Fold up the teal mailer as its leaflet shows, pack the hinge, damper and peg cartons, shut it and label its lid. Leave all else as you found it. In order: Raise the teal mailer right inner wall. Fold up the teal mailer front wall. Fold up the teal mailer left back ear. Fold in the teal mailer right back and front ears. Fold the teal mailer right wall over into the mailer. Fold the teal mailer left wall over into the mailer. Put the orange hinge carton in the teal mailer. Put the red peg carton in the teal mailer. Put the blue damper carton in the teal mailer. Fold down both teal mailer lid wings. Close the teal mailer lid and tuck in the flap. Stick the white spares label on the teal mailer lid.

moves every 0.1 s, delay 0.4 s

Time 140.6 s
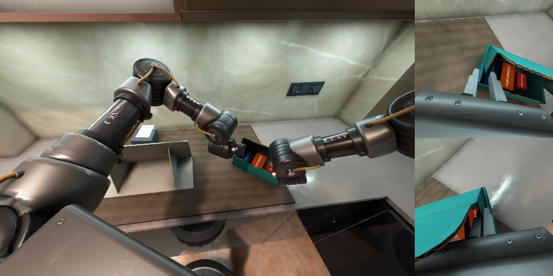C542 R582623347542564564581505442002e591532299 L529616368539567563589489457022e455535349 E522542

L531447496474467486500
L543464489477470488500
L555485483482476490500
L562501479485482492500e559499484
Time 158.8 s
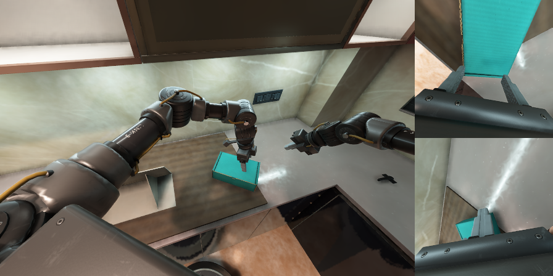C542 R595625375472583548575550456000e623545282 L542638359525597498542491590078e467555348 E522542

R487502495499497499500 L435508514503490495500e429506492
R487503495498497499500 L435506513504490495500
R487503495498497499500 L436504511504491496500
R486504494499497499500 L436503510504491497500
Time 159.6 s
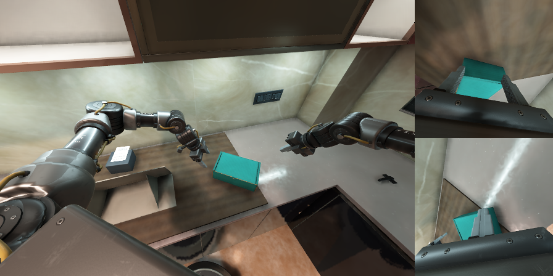C542 R587627371471585544578547460000e622544284 L488648373542590512512481598078e401565343 E522542

R485504494498497500500 L434498509501493501500
R487504495499497500500 L433498508499493503500
R488503495499497499500 L433497507497494504500
R488503495499497499500 L432496508496494506500
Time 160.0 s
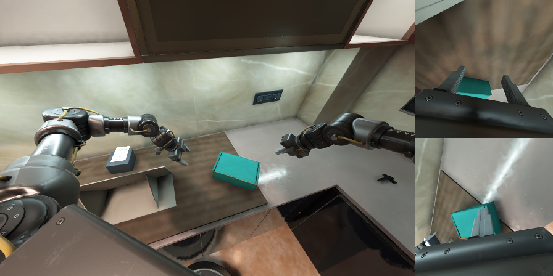C542 R581628369470586541581545462000e620544285 L464649376542588520501478597078e385564334 E522542

R488503495499497500500 L433496508494494507500e487489488
R490503495499498500500 L433495508492495509500
R491503496499498500500 L433494508491495510500
R492503496499498500500 L432494507490496512500
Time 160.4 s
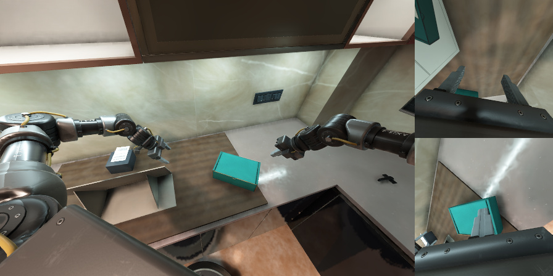C542 R576630366469587538583544465000e618544286 L436648378537590523492479597078e370561322 E522542

R492502497499498500500 L432494508489496513500
R493502497499498499500 L433494508488497514500
R494502497 L436494509487497514500
R496501498499499500500 L444494509488497513500e540495535
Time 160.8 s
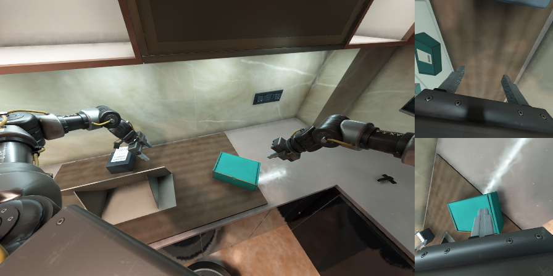C542 R571631365469588536584543467000e617545287 L409647381526595516486487598078e367558318 E522542

R499500500 L455496509490498512500
L468500512494499509500
L481503514497499506500e555521532
L491502512499500503500e539516520
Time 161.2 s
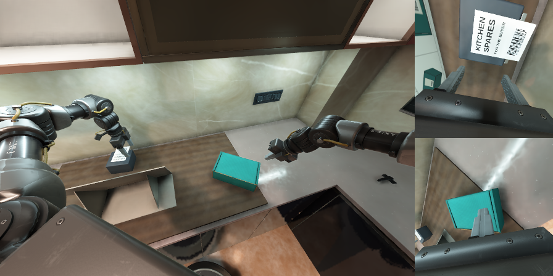C542 R568632363469589534585542469000e616545288 L378644384507600498482503598078e378556329 E522542

Le518507508
L499499502
hold
hold
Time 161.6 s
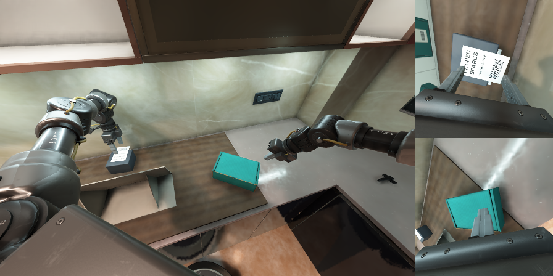C542 R568632363468589533585542469000e615544288 L366644387498599490479510597078e393559340 E522542

hold
hold
hold
hold
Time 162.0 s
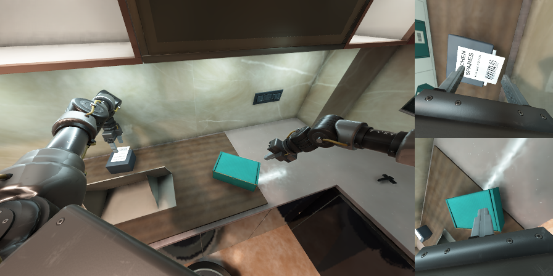C542 R568632363468589533585542469000e616545289 L366644389497599490480509597078e398561342 E522542

R500499499
hold
hold
hold
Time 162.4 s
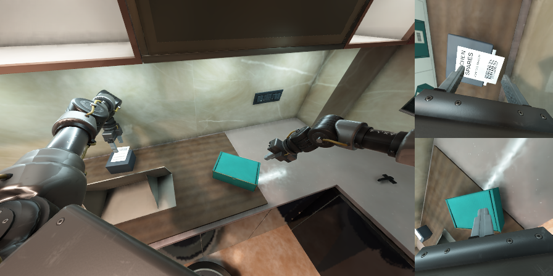C542 R568632363468589533585542469000e615545288 L366644389497599490480509597078e398561342 E522542

L500507501
L499515502
L499520502
L499519502
L500515501
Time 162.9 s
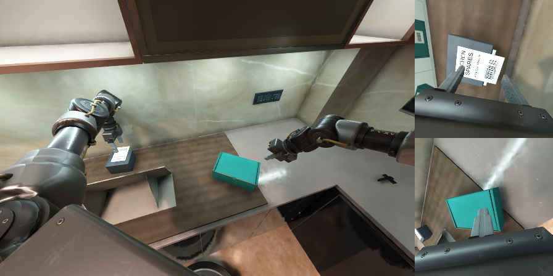C542 R568632363468589533585542469000e615544288 L366644389497599490480509597078e398561342 E522542

L500510500
L500504500
hold
hold
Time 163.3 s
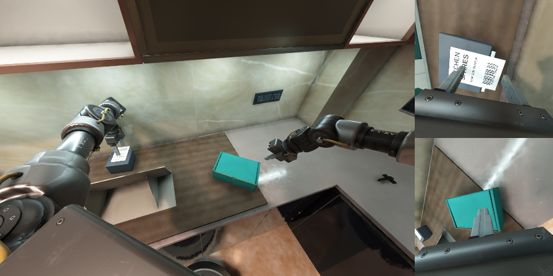C542 R568632363468589533585542469000e615544288 L365652389497599489480510597078e400567342 E522542

L501501498
L501501497
L501501496
hold
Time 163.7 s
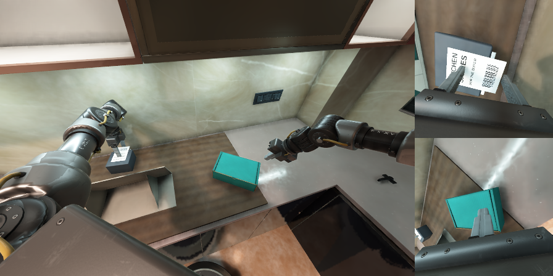C542 R568632363468589533585542469000e615544288 L365653390497599490480509597078e401569342 E522542

L500500498
L500499498
L500497498
L500495497
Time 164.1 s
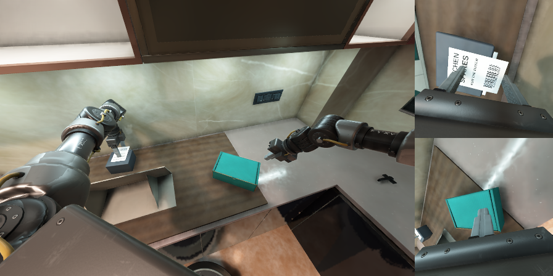C542 R568632363468589533585542469000e615544288 L366654389497599490480509597079e400569342 E522542

L500494496
L501493495
L501493494e486487495
L501494495
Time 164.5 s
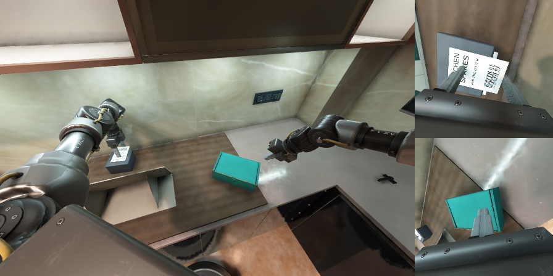C542 R568632363468589533585542469000e616544288 L366653388497599490480509597079e399568341 E522542

L500497496
hold
hold
hold
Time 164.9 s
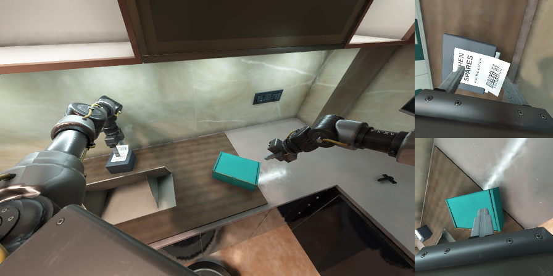C542 R568632363468589533585542469000e615544288 L366651387497599490480509597078e396564341 E522542

hold
L500499500500500500460
L500499500500500500460
L500500500500500500460
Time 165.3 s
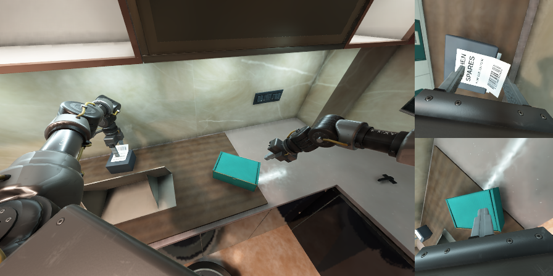C542 R568632363468589533585542469000e616544288 L366650386497599490480509597078e393562339 E522542

hold
L500500499500500500460
L500500499500500500460
L500499500500500500466
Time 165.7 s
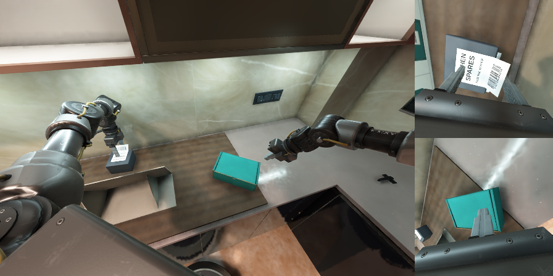C542 R568632363468589533585542469000e616544288 L366650387497599490480509597070e394563340 E522542

hold
L501500498
hold
L498503500
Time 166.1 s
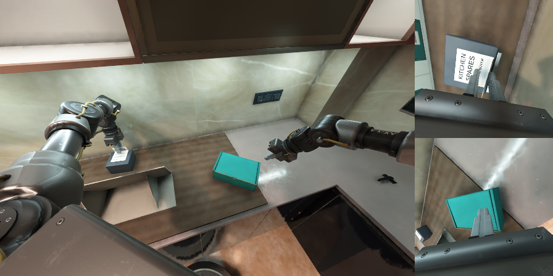C542 R568632363468589533585542469000e616544288 L366650387497599490480509597013e393562339 E522542

L498503502501500501500
L498503503
R500500500 L498503504502500501500
L498503505502500502500
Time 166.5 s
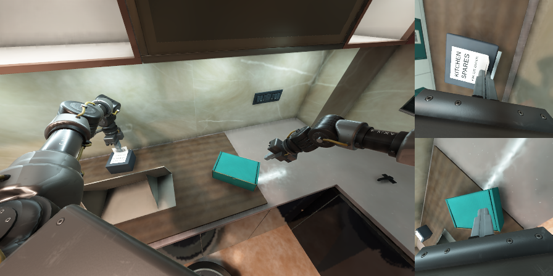C542 R568632363468589533585542469000e615544289 L366649387497599490480509597000e393562340 E522542

L499502505
L499502504501500501500
L500501503
L500500503
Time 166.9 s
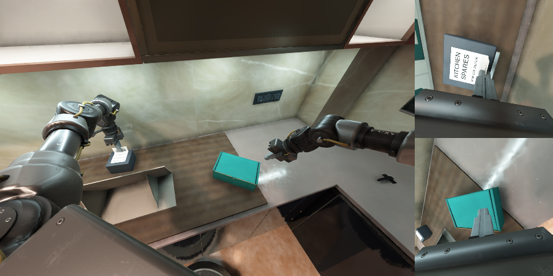C542 R568632363468589533585542469000e615544289 L365650388497600493480507598000e391562339 E522542

L500499502
L500497501
L501494499
L501490496501500500500
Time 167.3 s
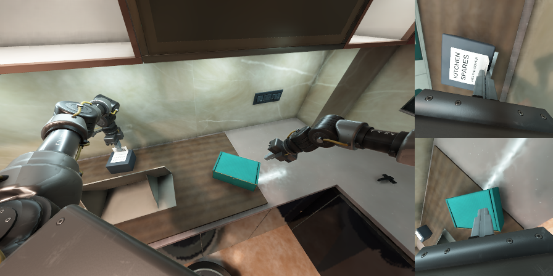C542 R568632363468589533585542469000e615544289 L365649388496600493480506598000e392562339 E522542

L501485492503500501500
L501482489504500501500
L502479486505500501500
L503478485505500500500
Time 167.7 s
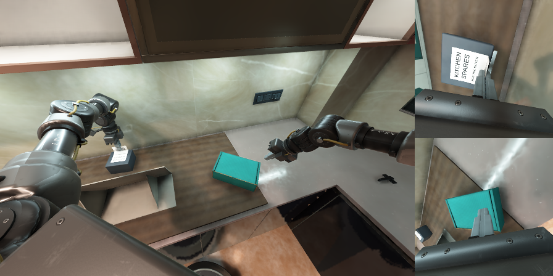C542 R568632363468589533585542469000e616544288 L366648388496600493480506598000e390560338 E522542

L503476484505500500500
L503476486504500500500
L502475489503500501500
L514477495505508500500e487489483
